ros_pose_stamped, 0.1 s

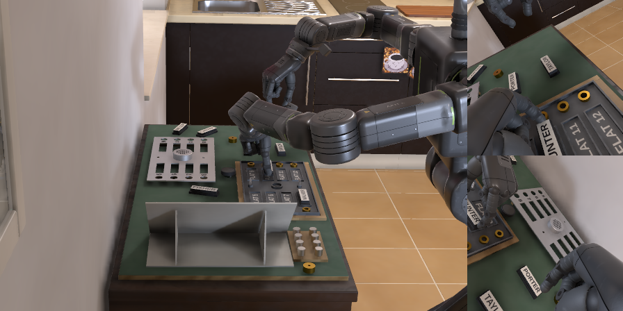R 405 -297 144, 0 0 -100, 90 43 0, 13, tips 15 27 124, 15 67 125, 7 43 74, -10 40 66, -21 39 60. L 446 -90 49, -25 -6 -97, -1 100 -6, 40, tips 15 -10 124, 15 -86 126, 6 -45 63, -10 -42 56, -22 -42 50. Base. Camera 607 1761 804, -4 -93 -37, -100 3 3
right_pose: {position: {x: 0.4051, y: -0.2969, z: 0.1436}, orientation: {x: -0.535, y: -0.845, z: 0.000, w: 0.001}}
right_gripper: {position: 0.0134}
right_thumb: {thumb_x: 0.0149, thumb_y: 0.0268, thumb_z: 0.1245}
right_index: {index_x: 0.0149, index_y: 0.0673, index_z: 0.1251}
right_middle: {middle_x: 0.0067, middle_y: 0.0431, middle_z: 0.0739}
right_ring: {ring_x: -0.0098, ring_y: 0.0399, ring_z: 0.0657}
right_little: {little_x: -0.0211, little_y: 0.0386, little_z: 0.0595}
left_pose: {position: {x: 0.4462, y: -0.0901, z: 0.0494}, orientation: {x: 0.001, y: -0.992, z: 0.029, w: 0.124}}
left_gripper: {position: 0.0403}
left_thumb: {thumb_x: 0.0153, thumb_y: -0.0102, thumb_z: 0.1243}
left_index: {index_x: 0.0151, index_y: -0.0865, index_z: 0.1256}
left_middle: {middle_x: 0.0064, middle_y: -0.0446, middle_z: 0.0629}
left_ring: {ring_x: -0.0100, ring_y: -0.0421, ring_z: 0.0560}
left_little: {little_x: -0.0219, little_y: -0.0420, little_z: 0.0505}
base: {forward: 0.0000, left: 0.0000, turn_left: 0.000}

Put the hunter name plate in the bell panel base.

right_pose: {position: {x: 0.4052, y: -0.2970, z: 0.1434}, orientation: {x: -0.535, y: -0.845, z: 0.000, w: 0.002}}
right_gripper: {position: 0.0137}
right_thumb: {thumb_x: 0.0153, thumb_y: 0.0262, thumb_z: 0.1244}
right_index: {index_x: 0.0148, index_y: 0.0669, index_z: 0.1250}
right_middle: {middle_x: 0.0066, middle_y: 0.0432, middle_z: 0.0738}
right_ring: {ring_x: -0.0098, ring_y: 0.0398, ring_z: 0.0657}
right_little: {little_x: -0.0208, little_y: 0.0387, little_z: 0.0596}
left_pose: {position: {x: 0.4478, y: -0.0896, z: 0.0487}, orientation: {x: 0.000, y: -0.992, z: 0.029, w: 0.120}}
left_gripper: {position: 0.0248}
left_thumb: {thumb_x: 0.0162, thumb_y: -0.0214, thumb_z: 0.1235}
left_index: {index_x: 0.0154, index_y: -0.0752, index_z: 0.1256}
left_middle: {middle_x: 0.0064, middle_y: -0.0446, middle_z: 0.0628}
left_ring: {ring_x: -0.0105, ring_y: -0.0416, ring_z: 0.0568}
left_little: {little_x: -0.0213, little_y: -0.0412, little_z: 0.0507}
base: {forward: 0.0001, left: 0.0000, turn_left: 0.000}
